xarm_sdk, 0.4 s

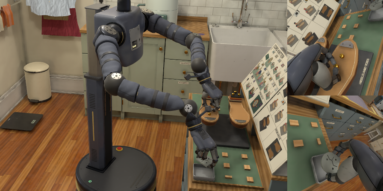R 662 -475 84, 0 0 -100, 89 -46 0, 54, tips 15 11 124, 23 80 125, 7 80 125, -10 43 56, -22 42 51. L 595 -164 141, 0 0 -100, -92 38 0, 1, tips 18 -34 106, 18 -57 108, 7 -43 68, -10 -40 60, -21 -40 55. Base. Camera 877 -1618 923, -36 82 -44, 91 41 3
right.set_servo_cartesian([661.7, -475.2, 84.0, 179.9, 0.0, 62.5])
right.set_gripper_position(482)
right.move_thumb(14.7, 10.7, 124.4)
right.move_index(23.5, 80.1, 125.2)
right.move_middle(7.1, 80.0, 124.9)
right.move_ring(-10.1, 43.1, 55.9)
right.move_little(-21.8, 41.7, 51.4)
left.set_servo_cartesian([594.6, -163.5, 140.7, -179.7, -0.1, -112.4])
left.set_gripper_position(9)
left.move_thumb(17.6, -34.0, 106.0)
left.move_index(18.4, -56.6, 108.2)
left.move_middle(6.6, -43.4, 68.1)
left.move_ring(-9.6, -40.5, 60.4)
left.move_little(-20.7, -40.4, 54.8)
base.move(0.0, 0.0, 0.0)

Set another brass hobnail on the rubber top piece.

right.set_servo_cartesian([661.6, -475.1, 84.2, 179.9, 0.0, 62.5])
right.set_gripper_position(353)
right.move_thumb(16.5, 35.5, 120.5)
right.move_index(22.5, 70.1, 124.1)
right.move_middle(6.8, 67.9, 122.0)
right.move_ring(-10.4, 42.5, 56.0)
right.move_little(-21.1, 40.8, 52.1)
left.set_servo_cartesian([589.1, -131.9, 168.8, -179.7, 0.0, -114.7])
left.set_gripper_position(0)
left.move_thumb(17.8, -38.6, 103.5)
left.move_index(19.5, -49.7, 104.6)
left.move_middle(6.7, -43.5, 64.1)
left.move_ring(-9.6, -41.4, 56.5)
left.move_little(-20.8, -40.4, 52.2)
base.move(0.1, 0.0, 0.0)
